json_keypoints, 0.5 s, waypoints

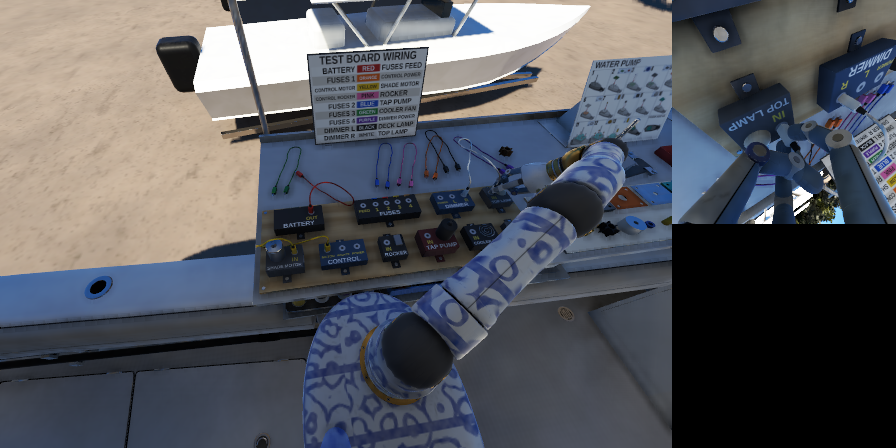R 483 -453 59, 39 37 -84, 59 60 54, 21, tips 0 28 100, 11 7 143, -12 7 144. Base. Head -8 55. Camera 10 142 649, 57 -8 -82, -14 -99 0
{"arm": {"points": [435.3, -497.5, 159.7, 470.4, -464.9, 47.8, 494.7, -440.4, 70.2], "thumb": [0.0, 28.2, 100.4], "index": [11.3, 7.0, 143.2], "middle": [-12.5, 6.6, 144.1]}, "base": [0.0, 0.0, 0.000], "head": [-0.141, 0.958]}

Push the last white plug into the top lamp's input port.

{"arm": {"points": [438.4, -496.3, 150.5, 469.1, -466.8, 35.3, 500.4, -435.4, 63.7], "thumb": [0.0, 28.2, 101.4], "index": [18.3, 10.8, 143.9], "middle": [-18.3, 10.5, 145.1]}, "base": [0.2, 0.0, 0.000], "head": [-0.141, 0.955]}
